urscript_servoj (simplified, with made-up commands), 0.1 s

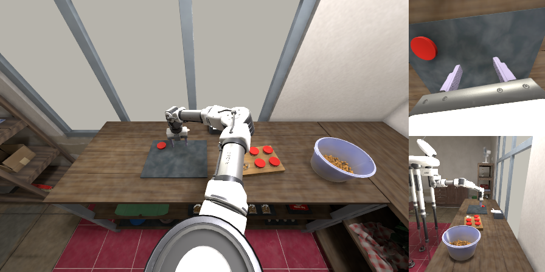R joints 23 97 -112 82 -79 70 -132, 804 143 827, -1 0 -100, 12 -99 0, 71. Torso joints 662. Base. Head -1 45. Camera 251 -1 1456, 70 -1 -71, -1 -100 0
servoj([0.4078, 1.6934, -1.9629, 1.4237, -1.3742, 1.2143, -2.3068])
rq_move(90)
set_torso([0.662])
set_base([0.000, 0.000, 0.0000])
set_head([-0.0136, 0.7889])

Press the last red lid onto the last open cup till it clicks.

servoj([0.2616, 1.6471, -1.9501, 1.2663, -1.3698, 1.2444, -2.3842])
set_base([0.000, 0.000, -0.0001])
